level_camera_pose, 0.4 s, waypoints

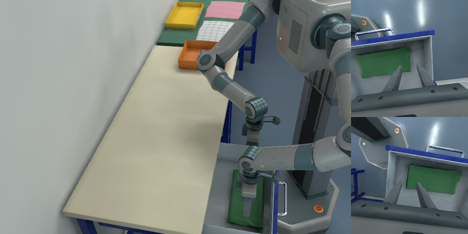R 250 1134 1066, 0 100 -1, -22 -1 -98, 50. L 192 1135 807, -1 100 0, -22 0 -98, 50. Base. Camera 1949, -4 64 76, 100 6 0
R563783516500600499478499402050 L548784452499600500478500402050 B500500500

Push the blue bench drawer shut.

R562781517500600500478500402050 L548781452500600500478500402050
